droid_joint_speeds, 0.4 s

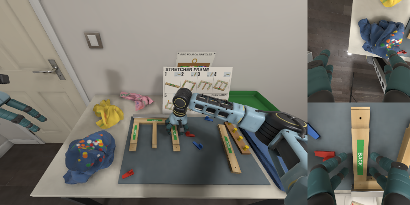R joints 71 45 -79 101 77 -90 -27, 471 -177 844, -1 0 -100, 15 99 0, 45, tips 18 -31 131, 19 31 131, -19 31 131, -19 -30 131. L joints 118 77 -91 107 -76 113 -58, 399 373 1082, 0 0 -100, 0 -100 0, 112, tips 19 66 131, 19 -66 131, -19 -66 131, -19 66 131. Torso joints 649. Base. Camera 137 -11 1357, 74 -11 -66, -14 -99 0

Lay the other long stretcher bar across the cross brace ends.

[-0.11, 0.73, 0.11, 0.55, 0.11, 0.05, -0.03, 0.59, 0.000, 0.000, 0.000, 0.000, 0.000, 0.000, 0.000, 0.000, 0.000, 0.000, 0.000, 0.000, 0.00, 0.00, 0.00, 0.00, 0.00, 0.00, 0.00, 0.00, 0.000, 0.000, 0.000, 0.000, 0.000, 0.000, 0.000, 0.000, 0.000, 0.000, 0.000, 0.000, 0.000, 0.000, 0.000, 0.000]
